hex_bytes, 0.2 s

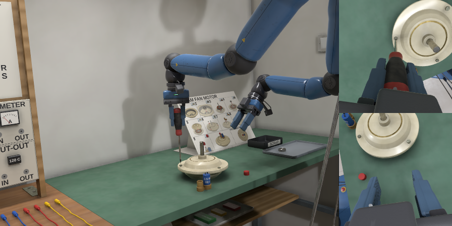R 268 272 1462, -59 74 -32, -47 0 88, 50. L 18 221 1345, 0 100 0, 100 0 -5, 30. Base. Camera 438, -1 14 99, 100 6 0

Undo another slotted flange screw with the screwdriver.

80080080080080080077C7F87F682E80080073DFFF800800800
